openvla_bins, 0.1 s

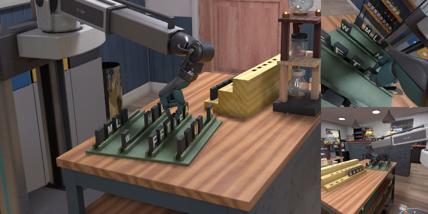R 43 28 1723, 14 95 29, -92 2 38, 0, tips 15 38 122, 16 61 122, 7 33 80, -8 29 72, -17 30 63. Camera 664, -5 -94 -33

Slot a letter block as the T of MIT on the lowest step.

128 128 128 128 128 128 0 128 128 128 128 128 128 128 128 127 128 128 127 128 128 128
